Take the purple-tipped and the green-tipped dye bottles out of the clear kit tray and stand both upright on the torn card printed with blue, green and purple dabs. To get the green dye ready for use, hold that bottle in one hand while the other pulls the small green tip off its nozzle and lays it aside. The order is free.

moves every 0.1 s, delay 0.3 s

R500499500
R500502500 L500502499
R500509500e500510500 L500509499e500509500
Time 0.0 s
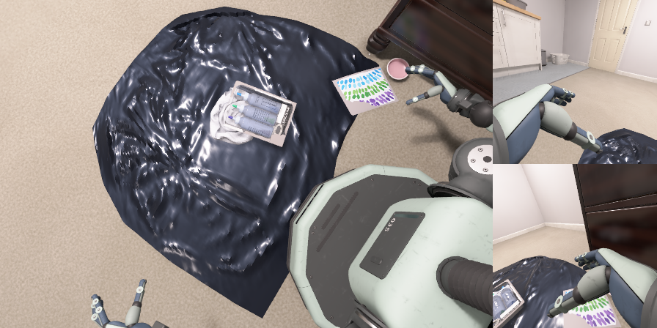C582 R613717340411545505506501600081t513490603i518589604m503590605r489590602e675638304 L430669208469553578595509531081t513510603i518411604m503411605r489410602e498598200

R500517500e500518500 L500517500e500518500
R500523499e500524501 L500524500e499523499
R500524499e500526501 L501525499e497523498
R500522500e500523501 L501522499e498522499
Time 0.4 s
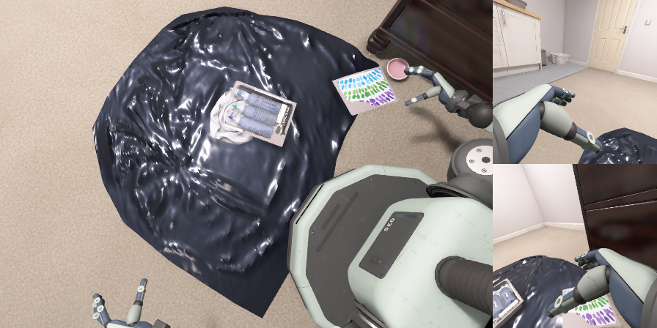C582 R613720340411545505506501600081t513490603i518589604m503590605r489590602e675640304 L430672208469554578595509531081t513510603i518411604m503411605r489410602e498599200

R501520500e500520500 L500519500e500520500
R501518500e500518499 L500517500e502519501
R500512500e500512497 L500512499e504516502
hold
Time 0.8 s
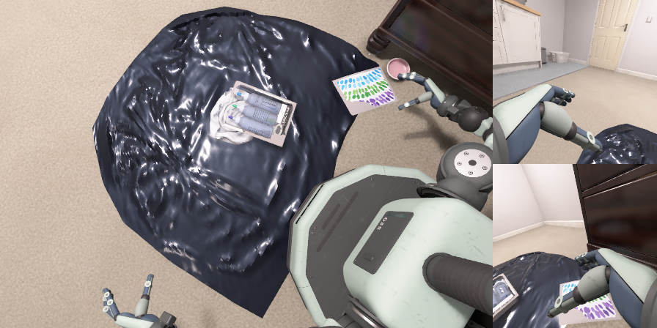C582 R613730340411545505506501600081t513490603i518589604m503590605r489590602e675650305 L430682208469554578595509531081t513510603i518411604m503411605r489410602e497609199

hold
hold
hold
hold
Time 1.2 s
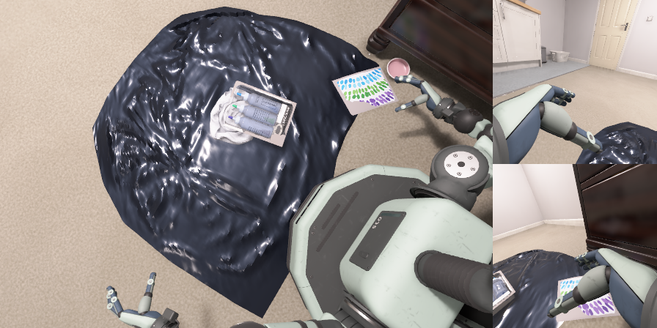C582 R613735340411545505506501600081t513490603i518589604m503590605r489590602e675656304 L430686207469554578595509531081t513510603i518411604m503411605r489410602e498616200

hold
Ri499500500m500489500r500496501
Ri497500500m500467492r500476499
Ri496500500m501452473r501449481
Ri496500500m502461461r502451459
Rm502481467r504472459
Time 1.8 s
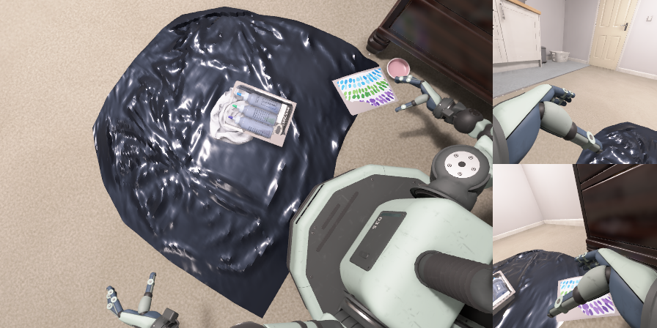C582 R613735340411545505506501600081t513490603i517589604m503583605r489587603e675656304 L430686208469554578595509531081t513510603i518411604m503411605r489410602e498615200

Rm501495482r502493473
hold
Rr500500495
hold
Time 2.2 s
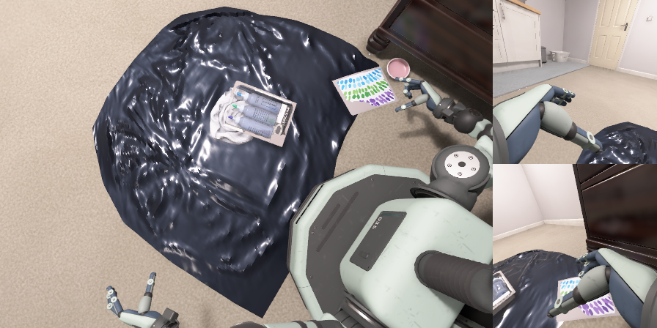C582 R613735340411545505506501600061t513490603i513589604m505538569r492534567e675656304 L430686208469554578595509531081t513510603i518411604m503411605r489410602e498615200

Li499500500m500511500r500504501
Li497500500m500533492r500523499
Li496500500m501547473r501551481
Li496500500m502539461r502550460
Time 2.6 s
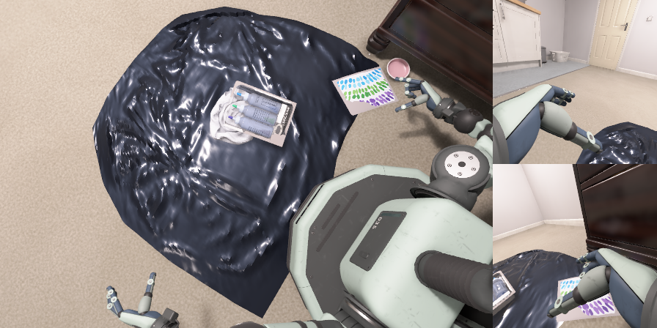C582 R613735340411545505506501600061t513489603i513589604m505537563r492534556e675656304 L430686208469554578595509531081t513510603i518411604m503411605r489410602e498615200

Lm502519467r504529456
hold
Lm500501494r500500491
Lr500500497
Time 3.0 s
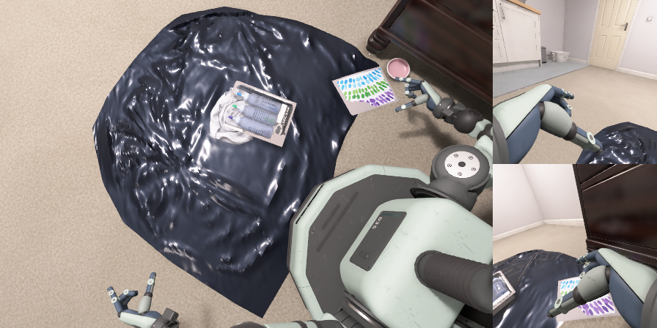C582 R613735340411545505506501600061t513489603i513589604m505537563r492534555e675656304 L430686208469554578595509531062t513510603i513411604m505461574r491465574e498615200

R497500501 L501500501500501500500
R489501503498499498500 L501502503499503500500
R478503506495497495500 L502504505499505500500t500497501i500502501
R466506509492495492500 L503507507498507501500e496500487
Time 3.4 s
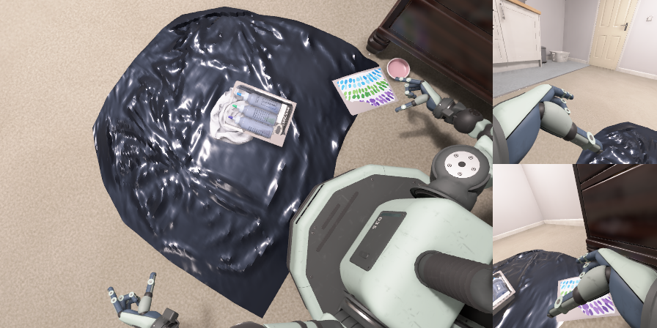C582 R613735340411545505506501600061t513489603i513589604m505537563r492534555e675656304 L430686208469554578595509531061t513511603i513411604m505463563r492466556e498615200

R456507512491495491500 L505509510497510501500i500504501e496500483
R450508514490494490500 L506509512496512501500t500498501i500502501e495502486
R449509514489493489500 L505510513496513501500t500492502i500507502m500500499r500500499e493504489
R449508513490494488500 L505510513496513500500t500499500i500501500r499500500e493505491
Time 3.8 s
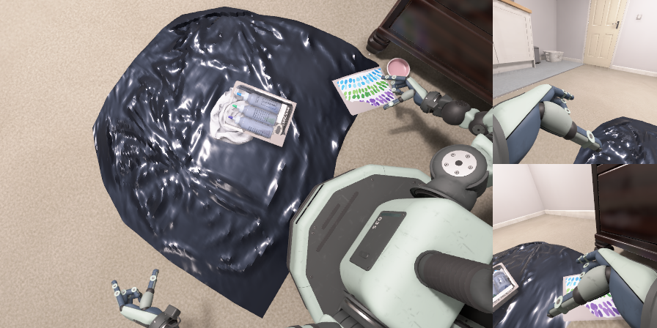C582 R602737343415553496501509600061t513489603i513589604m505537563r492534555e672654309 L431689210475556579597511522058t513508604i513413604m505463563r492466556e497616197

R451506511492496488500t500502501i500498501 L506511512495513500500t500498500i500504498e494505492
R454504507495498490500 L506511513495513501500t500498498i500502498e494506494
R458503502498500491500i500496501 L506511513496512501500t500496497e493507495
R461502496501502491500t500503501i500499501 L506511513496512501500t500496495i500503494r501500500e493507498
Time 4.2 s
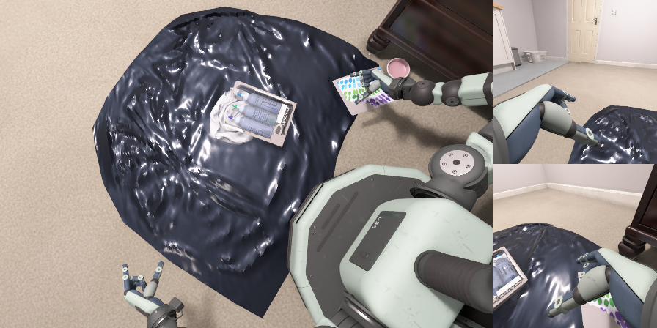C582 R579741348425563481496525597061t513489603i513589604m505537563r492534555e665656318 L434694216490561579599512503051t513504605i513418606m505463562r491466555e494618192

R462500493502504492500t500511502i500492502m500500499r500500499 L506511513496513501500t500496494i500504494e493508500
R463500492503504493500t500502500i500496500m500500499r499500500 L505511513495513500500t500496494i500504494e494507497
R463500492504504493500t500503500i500496500m499500500 L505511513495513500500t500495493i500504494e495506496
R463499493504504492500t500501499i500501499m500500501r500500501 L506510513496513501500t500494499i500504500
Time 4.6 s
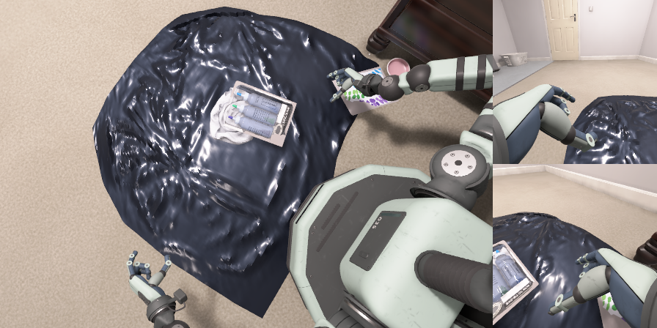C582 R561743348434572480501528596056t513493604i513586605m505537563r492534555e655665329 L437699222504566575598513484044t513499601i513423602m505463562r492466556e492620190

R463500493503504492500t500504500i500503499 L506511513496512501500t500490499i501509499m500500498r500500498
R464500493503504492500t500504500i500503498 L506510514496512501500t500499497i500501497m500500501r499500500
R464500493503504492500t500504500i500501498e426510509 L506510514495513501500t500499495i500501494m500500501
R464500492503504493500t500504500i500497498e426497503 L506511513495513500500i499500496r500500501
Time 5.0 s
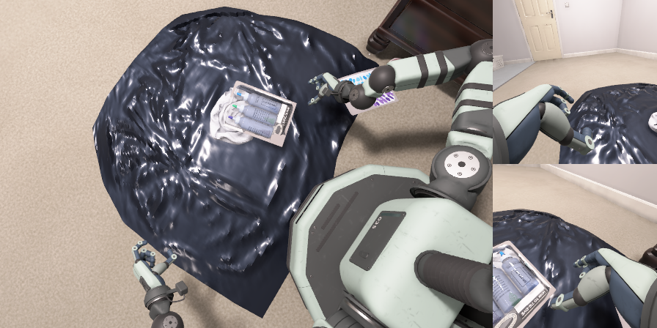C582 R545743345440579487509523597046t513498605i513577607m505536562r491534556e636677339 L439704228517571568593512464035t513493596i513428597m505463562r492466556e489623189

R464501492503504493500t500504500i500508498e426481497 L506510513496512500500t500497498i500503498
R464501493503504492500t500504500e427468491 L506510514496512501500t500496499i500504500
R464500494504505492500t500504500e430468483 L506511514496513501500i501505500e495510506
R464500494504505492500e437476476 L506511514496513501500t500496500i501505500e495510505
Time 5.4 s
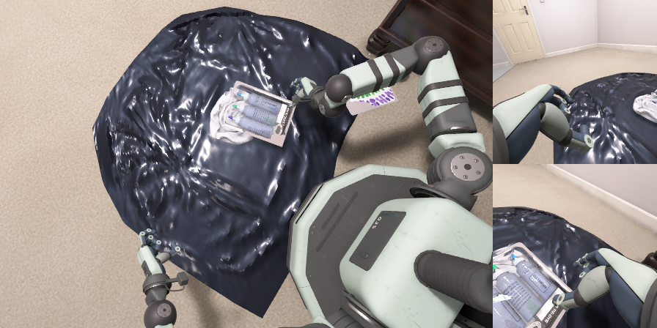C582 R529744342448585493517518597040t513503605i513575606m505537563r492534556e606681343 L442709233529576558584509447030t513490591i513432592m505463562r491466555e487627194

R464502493503504492500t500503500e443484472 L506510513496512501500t500496500i500505500
R464505493503504493500t500503500e448489467 L506510514495512501500i500504500
R464509493503504494500t500505500e451495463 L506510514495512500500i500505500
R467514495503504494500t500507500e457501460 L506510513496512500500t500498500
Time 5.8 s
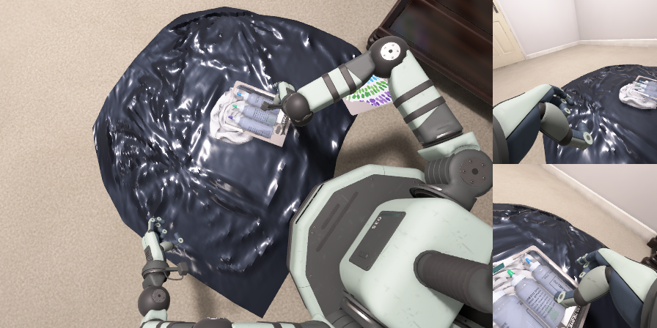C582 R514744339458591501525510596041t513507605i513586605m505537563r492534556e576669337 L445714239538580547572506431023t513486591i514438592m505463562r492466555e485632196

R471517497502503495500t500504500i500492502m500500499r500500499e463507462 L505508511497510501500t501497500i501503500
R478515498501502496500t500496500i500499500e473509469 L504506508498507501500t501496500i500502500
R486510499501501498500t500498500i500498500e483507477 L503503506498505500500t501496500
R494504500501501499500t500501500i500497499 L501501503t500498499i500502499
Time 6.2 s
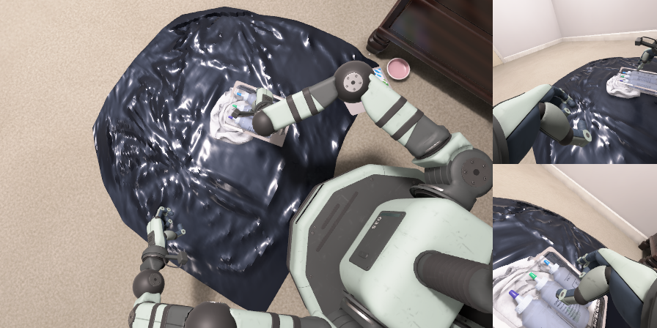C582 R499749337467594507531504595036t513513605i513585605m505537563r492534556e556666321 L448719245545583534559502419017t513482591i514443592m505463562r492466555e483636201

Rt500501500i500493500 Lt500497498i501505498m500500499r500500499
R500499500t500502500i500491500 Lt500500499i500501500m501500500r500499500
Rt500502500i500490500 L501499500t500500501i500498501m500500501r500500501
Ri500489500 Lt500500501i499498501m500500501r500500501
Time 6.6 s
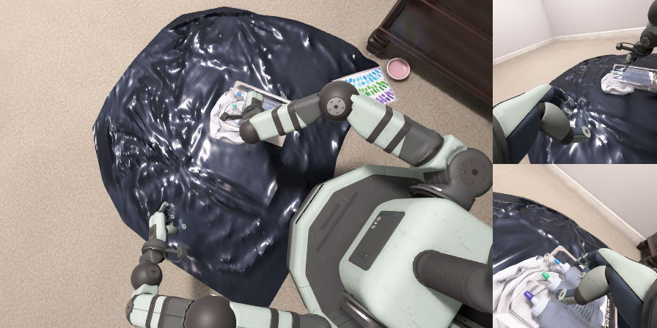C582 R494753337471595509533501594033t513512605i513579606m505537562r492534555e548668311 L448721246547584529554500416012t514478590i514445591m505463562r492466555e483639203

Ri500490500 Li500499500
Rt500502500i500496500 Lt500499500
Ri500497499
Rt500499500i500499500
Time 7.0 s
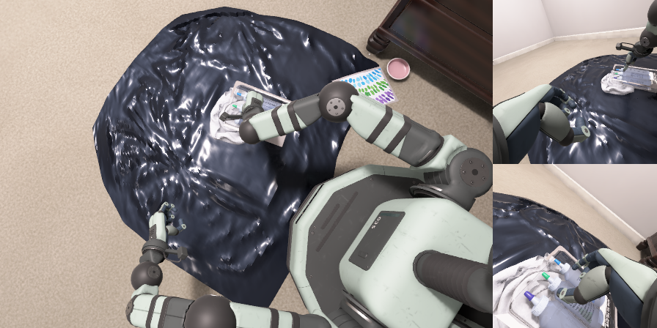C582 R493753337471595509533501594025t513514605i513567606m505537562r492534555e547668310 L448721246547583529554500416011t514478591i514444592m505463563r492466556e483639203

Rt499500500i500499500
Rt500509499i500492499m500500499
Rt500502500i500499500m500500501
Ri500501500m500500501
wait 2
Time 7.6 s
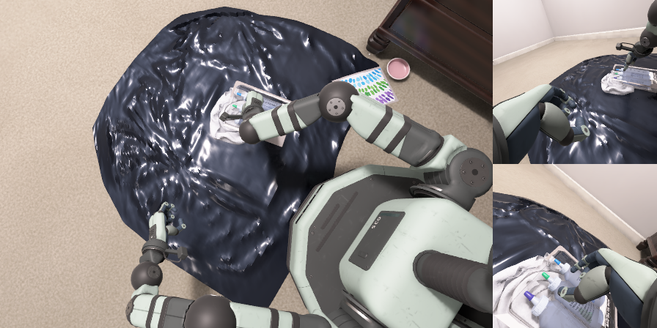C582 R494753337471595509533501594017t513518604i513559605m505537561r492534555e548668310 L448721246547583529554500416010t514477591i515444591m505463563r492466556e483639203

R499503501
R497508502
R495512502
R495514502500499500500
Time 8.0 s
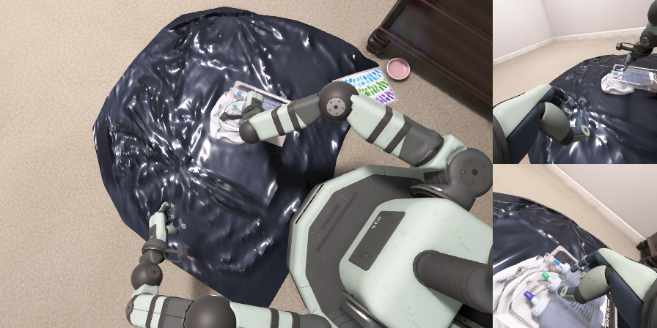C582 R494753337471595509533501594020t513517605i513562605m505537563r492534555e548668310 L448721246547583529554500416010t514477591i515444591m505463563r492466556e483639203

R496514501
R498512501500500500500
R499511500
R500511499
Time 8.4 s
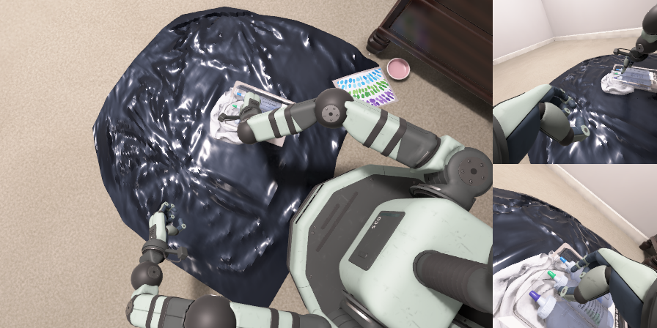C582 R491759338471595509532501595020t513516605i513562605m505537563r492534555e546673308 L448721246547583529554500416010t514477591i515444591m505463563r492466556e483639203

R500509500
R500506501
hold
hold
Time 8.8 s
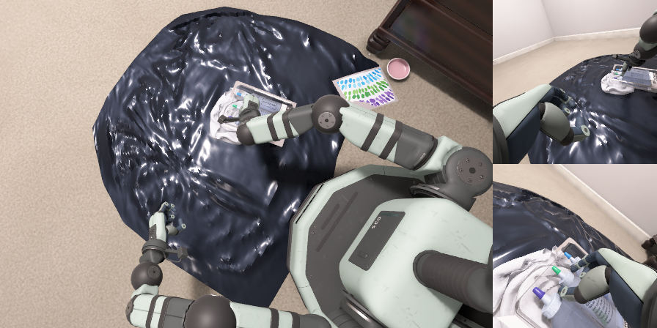C582 R491764337471595509532501595020t513516605i513562605m505537563r492534555e545677306 L448721246547584529554500416010t514477591i515444591m505463563r492466556e483639203

Rt500503500i500499500
Rt500506500i500495500
hold
Rt500505500i500495500
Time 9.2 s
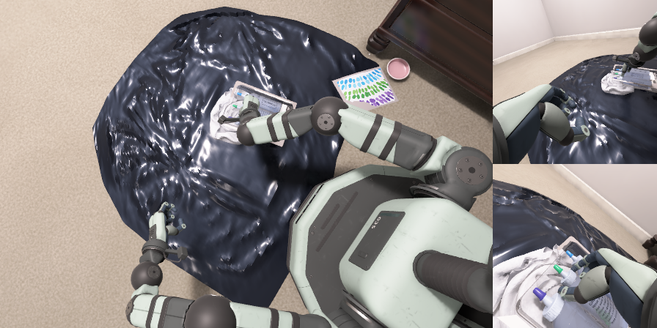C582 R491765338471595509532501595020t513516605i513562605m505537563r492534555e545679305 L448721246547583529554500416010t514477591i515444591m505463563r492466556e483639203

Rt500502500i500499500
Rt500503499i500497499m500500498r500500499
Rt500505499i500495499r500500498
Rm500500497
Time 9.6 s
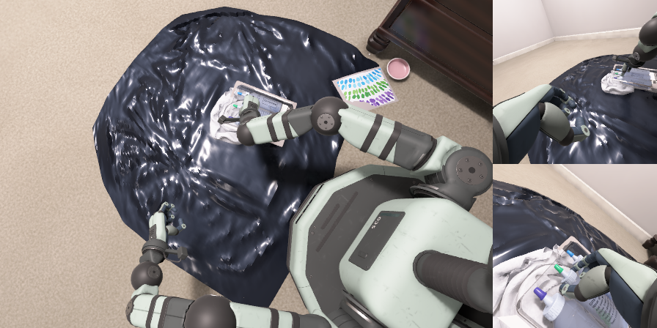C582 R491765338471595509532501595014t513521605i513559606m505537563r492534555e545679305 L448721246547583529554500416010t514477591i515444591m505463563r492466556e483639203

hold
hold
hold
hold
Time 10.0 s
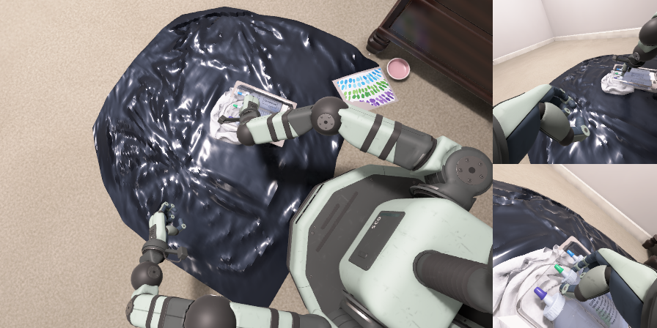C582 R491765338471595509532501595014t513521605i512558605m505537560r492534553e545679305 L448721246547583529554500416010t514477591i515444591m505463563r492466556e483639203

hold
hold
hold
hold
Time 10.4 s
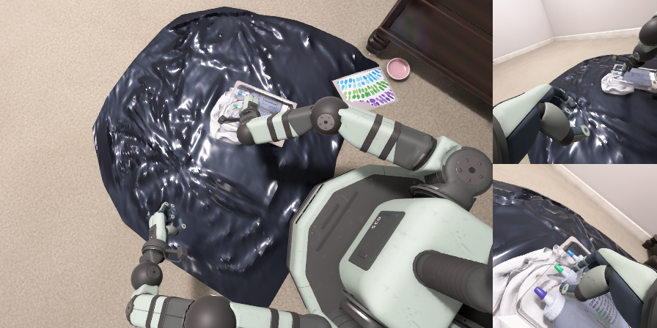C582 R491765338471595509533501595014t513521605i512558605m505537559r492534553e545679305 L448721246547583529554500416010t514477591i515444591m505463563r492466556e483639203

hold
hold
hold
hold
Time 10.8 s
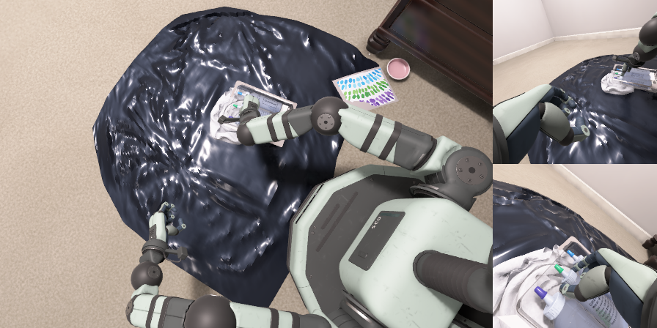C582 R491765338471595509533501595014t513521605i512558605m505537559r492534553e545679305 L448721246547583529554500416010t514477591i515444591m505463563r492466556e483639203

hold
hold
hold
hold
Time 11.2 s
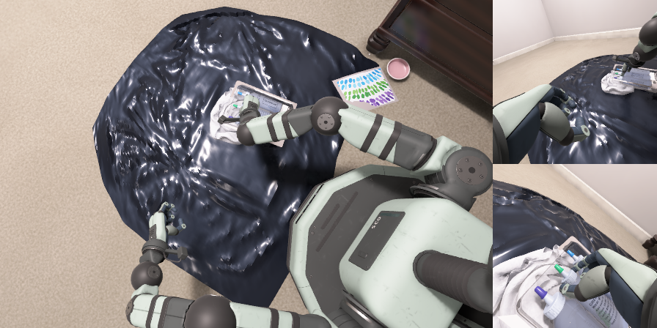C582 R491765338471595509532501595014t513521605i512558605m505537559r492534553e545679305 L448721246547583529554500416010t514477591i515444591m505463563r492466556e483639203

hold
hold
hold
hold
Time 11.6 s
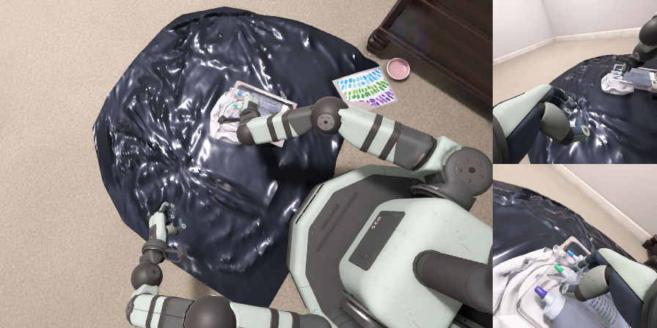C582 R491765338471595509532501595014t513521605i512558605m505537559r492534553e545679305 L448721246547583529554500416010t514477591i515444591m505463563r492466556e483639203

hold
hold
hold
hold
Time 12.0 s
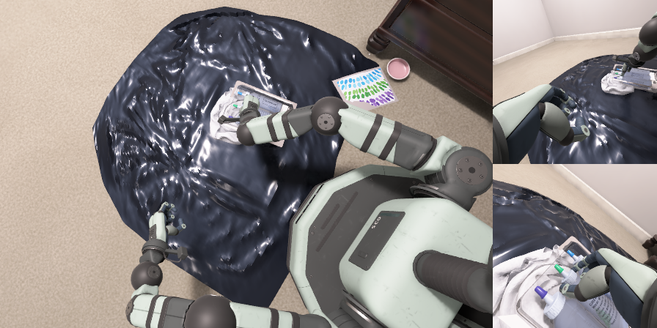C582 R491765338471595509532501595014t513521605i512558605m505537559r492534553e545679305 L448721246547583529554500416010t514477591i515444591m505463563r492466556e483639203

hold
hold
hold
hold
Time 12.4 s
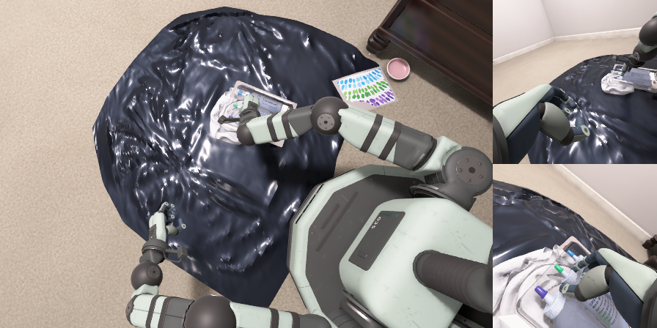C582 R491765338471595509532501595014t513521605i512558605m505537559r492534553e545679305 L448721246547583529554500416010t514477591i515444591m505463563r492466556e483639203

hold
hold
hold
hold
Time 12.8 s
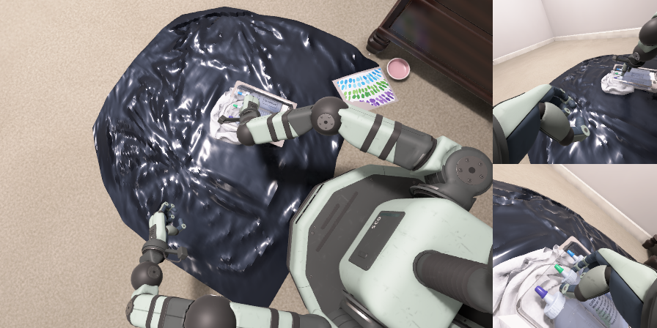C582 R491765338471595509532501595014t513521605i512558605m505537559r492534553e545679305 L448721246547583529554500416010t514477591i515444591m505463563r492466556e483639203

hold
hold
hold
hold
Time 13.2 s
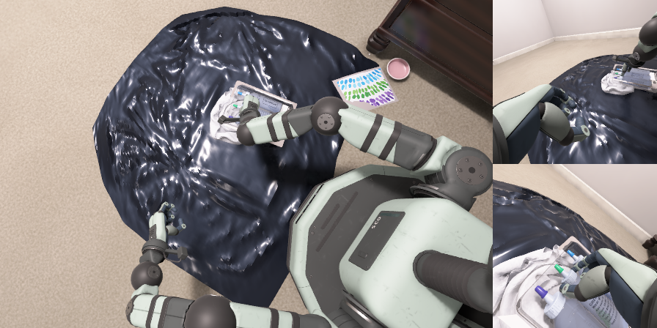C582 R491765338471595509532501595014t513521605i512558605m505537559r492534553e545679305 L448721246547583529554500416010t514477591i515444591m505463563r492466556e483639203

hold
hold
hold
Rt499504499m500500499r500501499
hold
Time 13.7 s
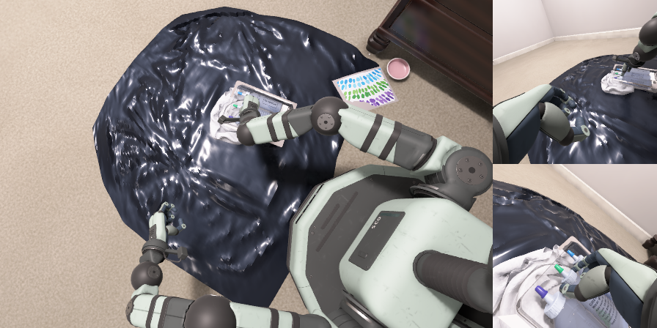C582 R491765338471595509532501595014t513521605i512558605m505537559r492534553e545679305 L448721246547583529554500416010t514477591i515444591m505463563r492466556e483639203

hold
hold
hold
hold
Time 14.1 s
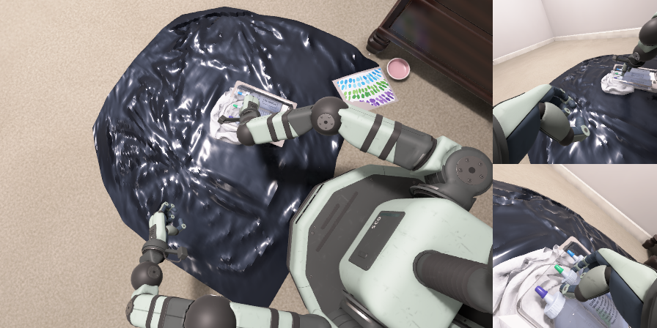C582 R491765338471595509533501595014t512521605i512558605m505537559r492535552e545679305 L448721246547583529554500416010t514477591i515444591m505463563r492466556e483639203

hold
hold
hold
R500496499
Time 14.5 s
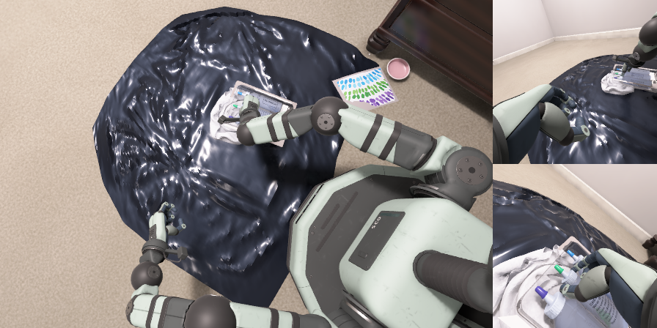C582 R491765338471595509533501595014t512521605i512558605m505537558r492535552e545679305 L448721246547583529554500416010t514477591i515444591m505463563r492466556e483639203

R501492499
R502486500500499500500
R504481500500498499500
R505473499500497498500
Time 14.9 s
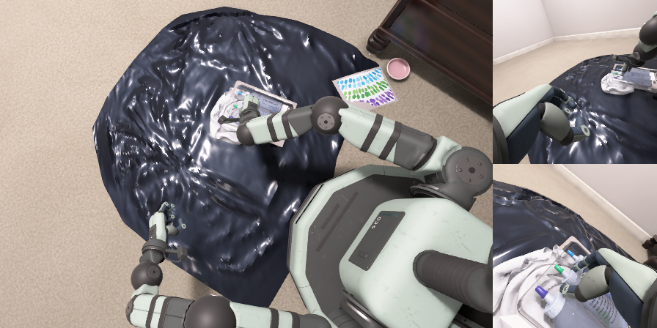C582 R491764337471595509532501595014t512521605i512558605m505537558r492535552e545678305 L448721246547583529554500416010t514477591i515444591m505463563r492466556e483639203

R507469497500496498500
R510466496499496497500e506463507
R514465496499495497500e505459504
R517463495500495497500e509455502
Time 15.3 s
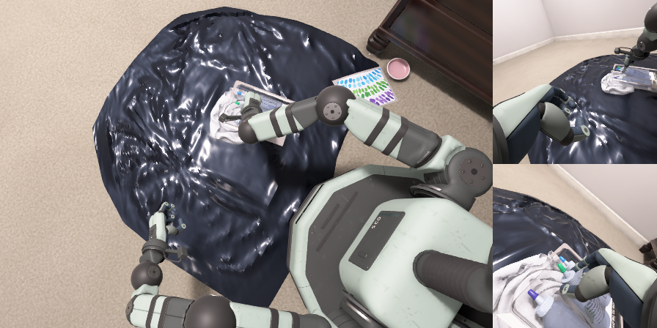C582 R493755337472596508529501596014t512521605i512558605m505537558r492535552e547671309 L448721246547583529554500416010t514477591i515444591m505463563r492466556e483639203

R520463494500495497500e511456500
R521462494500496497500e514456498
R520465494499496497500e515461497
R516472495499497497500e512469495
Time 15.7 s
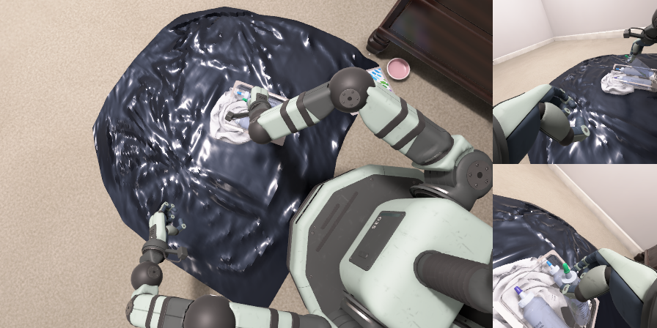C582 R499740335476597505522500598014t512521605i512558605m505537558r492535552e550653312 L448721246547583529554500416010t514477591i515444591m505463563r492466556e483639203

R511480497500498498500e509479496
R506490498
Rt502504499
hold
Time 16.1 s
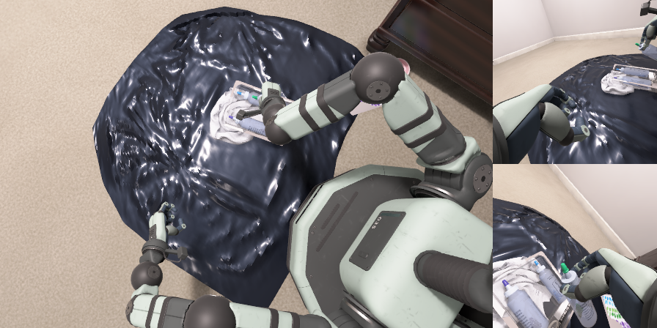C582 R506726332479598504517500599014t512521605i512558605m505537558r492535552e556636311 L448721246547583529554500416010t514477591i515444591m505463563r492466556e483639203

hold
hold
hold
Rt499504499
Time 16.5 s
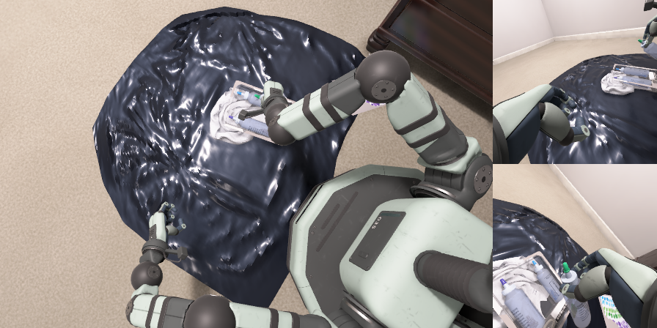C582 R507725332479598504516500599014t513521604i512558605m505537558r492535552e558633310 L448721246547583529554500416010t514477591i515444591m505463563r492466556e483639203

hold
hold
hold
hold
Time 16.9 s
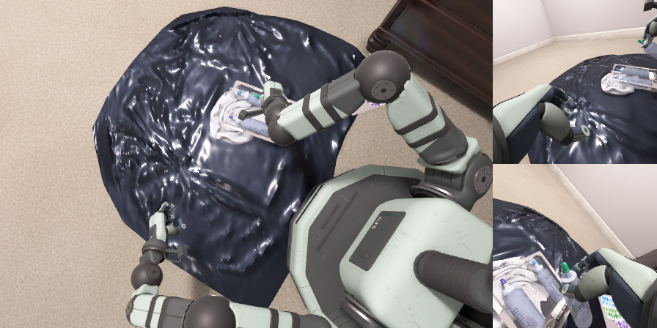C582 R507725332479598504516500599014t513521604i512558605m505537558r492535552e557633310 L448721246547583529554500416010t514477591i515444591m505463563r492466556e483639203

hold
hold
hold
hold
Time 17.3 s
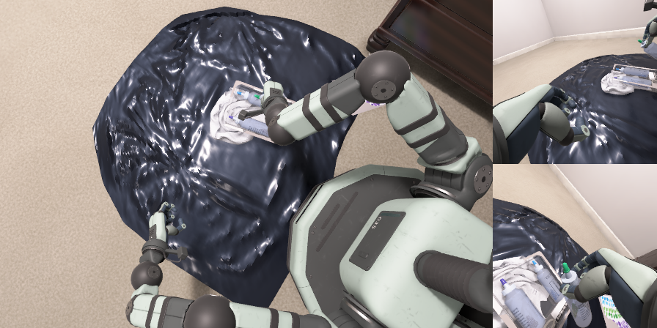C582 R507725332479598504516500599014t512521604i512558605m505537558r492535552e557633310 L448721246547584529554500416010t514477591i515444591m505463563r492466556e483639203

hold
hold
hold
hold
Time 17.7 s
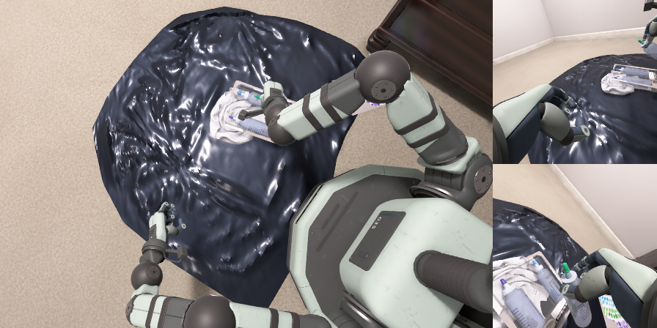C582 R507725332479598504516500599014t512521604i512558605m505537558r492535552e557633310 L448721246547584529554500416010t514477591i515444591m505463563r492466556e483639203

hold
hold
hold
hold
